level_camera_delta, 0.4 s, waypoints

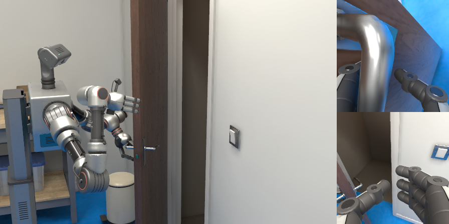R -144 492 1861, 74 32 59, 64 -6 -77, 10, tips 0 -14 144, 23 13 146, 0 13 146, -23 13 146. L -185 880 2240, 56 76 -33, -81 59 -3, 5, tips 0 11 144, 23 -11 146, 0 -11 146, -23 -11 146. Base. Camera 1827, 0 27 96, 100 0 0

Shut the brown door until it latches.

R563515497498513509503t500498501i500501500m500501500r500501500 L561518469472489502511t500504501i500495501m500493502r500492503 B500500500
